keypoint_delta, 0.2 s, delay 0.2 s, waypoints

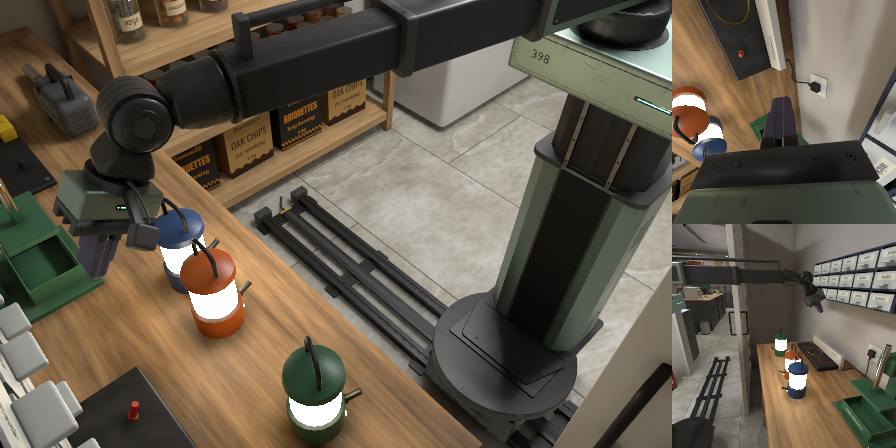R -286 495 426, -40 84 -36, -62 -54 -57, 0. Camera 1751, 0 72 70, 100 1 0

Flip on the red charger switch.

R500545500503503503497498498
